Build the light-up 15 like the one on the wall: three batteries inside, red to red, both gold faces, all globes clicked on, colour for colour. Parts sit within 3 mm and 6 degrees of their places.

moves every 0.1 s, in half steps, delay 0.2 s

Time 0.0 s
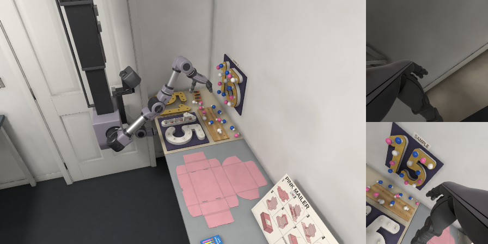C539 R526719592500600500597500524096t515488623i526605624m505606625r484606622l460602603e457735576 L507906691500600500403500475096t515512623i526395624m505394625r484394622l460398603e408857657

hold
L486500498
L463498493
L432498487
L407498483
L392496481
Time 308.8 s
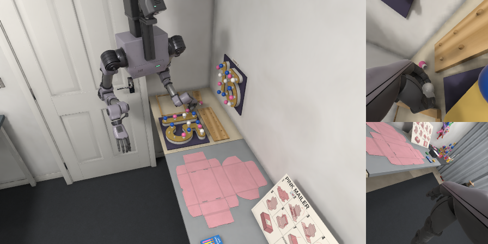C539 R406782539490599494555500416096t515488623i526605624m505606625r484606622l460602603e363747634 L515817681480594529428506431031t515477624i523430625m505431625r488457556l472460550e458737704

hold
hold
Lt502487497i500508498m500507498
Lt501496499i500503499m500502499
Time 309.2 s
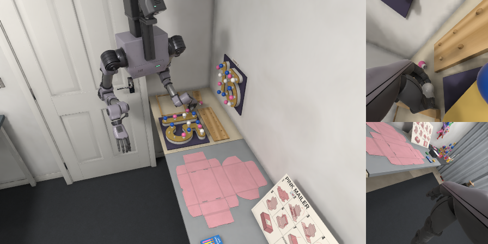C539 R406782539490599494555500416096t515488623i526605624m505606625r484606622l460602603e363747634 L515817681480594529428506431031t513477624i523430625m505430625r488457556l472460550e458737704

Lt500501500i500499500m500499500
hold
Li500499500m500499500
Lt500501500i500499500m500499500
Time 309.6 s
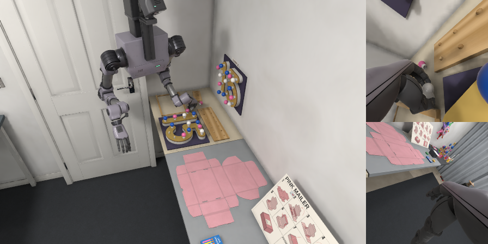C539 R406782539490599494555500416096t515488623i526605624m505606625r484606622l460602603e363747634 L515817681480594529428506431035t513479624i523428625m505429625r488457556l472460550e458737704

Lt500503500i500497500m500497500
Lt501507500i501493500m500492500r500501503l500501503
Lt501510501i501490500m500489500r500501505l500501504
Lt501507501i501493500m500492500r500501505l500501505
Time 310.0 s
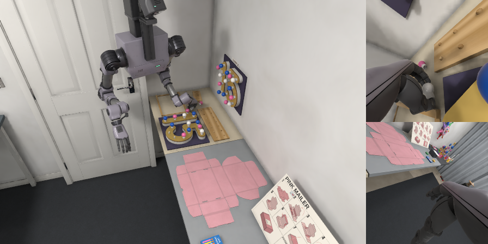C539 R406782539490599494555500416096t515488623i526605624m505606625r484606622l460602603e363747634 L515817681480594529428506431041t514481624i523425625m505425625r488457556l472460551e458737704

Lr500501505l500501505
Lr500501505l500501504
L500498498t501496500i500502500m500502500r500502505l500501504
L505484489498502502500t501494500i500505500m500505500r500501503
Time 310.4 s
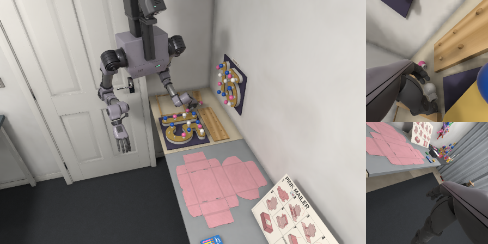C539 R406782539490599494555500416096t515488623i526605624m505606625r484606622l460602603e363747634 L515817681480594529428506431056t514489625i524418625m505417625r489459563l473462557e458737704

L511468476497508507500m500505500
L519458461491518511500t500496500i500505500m500505500
L523458450486526518500i500501500m500502500
L523464448485532520500t500492499i500504500m500504499r500500499l500500499
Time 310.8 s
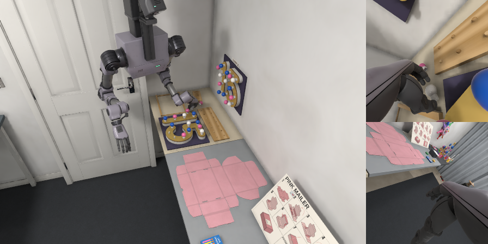C539 R406782539490599494555500416096t515488623i526605624m505606625r484606622l460602603e363747634 L517812676478594527424501435045t515483625i523423625m505423626r489460566l473462560e458737704

L523468446485534520500t500499500i500502500m500502500r500500501l500501500
L519472449486534516500t500494499i500504500m500504499r500500499l500500499
L519474451486534514500t500502500i500501500m500500501r500500501l500500501
L519474451484536514500t500502500i500499500
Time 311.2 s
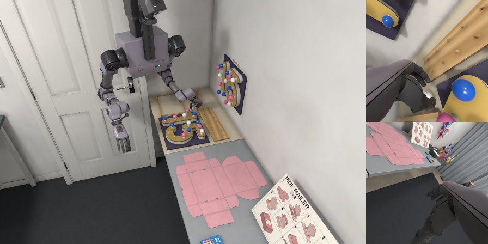C539 R406782539490599494555500416096t515488623i526605624m505606625r484606622l460602603e363747634 L521805665471593524412484455037t515479624i523426625m505426625r489460566l473463559e461739704

L520476453484536512500i500499500m500499500
L518478453485538510500i500499500
L518480453487538508500
L516480455487538508500
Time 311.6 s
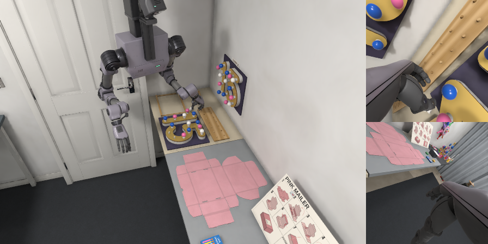C539 R406782539490599494555500416096t515488623i526605624m505606625r484606622l460602603e363747634 L525800655469592522406473482039t515480624i523426625m505426625r489460567l473462560e465740704

L516478455487538506500l500500499
L516480457486540504500
L514482458486538502500
L514482458486538500500
